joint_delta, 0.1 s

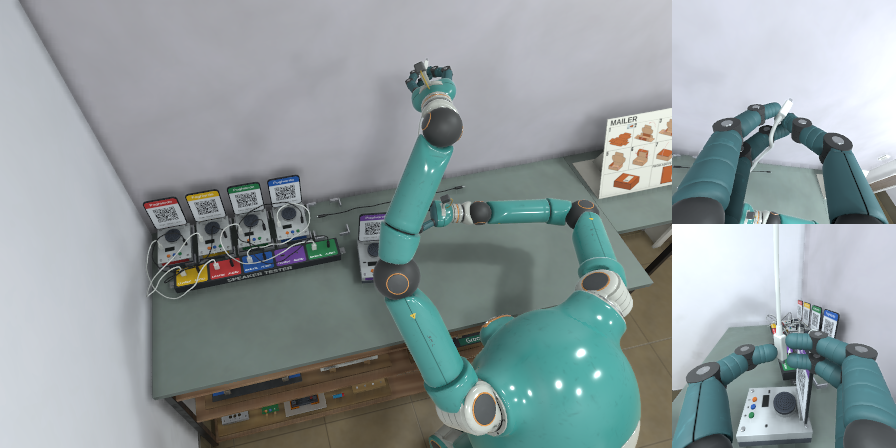R joints 69 65 -54 107 -129 -4 -68, 592 -47 244, 54 84 2, 84 -54 5, 8, tips 0 -15 130, 12 10 130, -12 10 130. L joints 145 40 -50 54 -102 65 -41, 593 -49 751, 79 -58 -20, -45 -77 45, 0, tips 0 6 145, 12 -11 148, -12 1 144. Torso joints 435. Base. Camera -23 612 1388, 49 -33 -80, -57 -82 -1

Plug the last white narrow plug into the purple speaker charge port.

R512508502507507509507492t500505497i500497499m500496499 Lt500488494i500517493m500504498
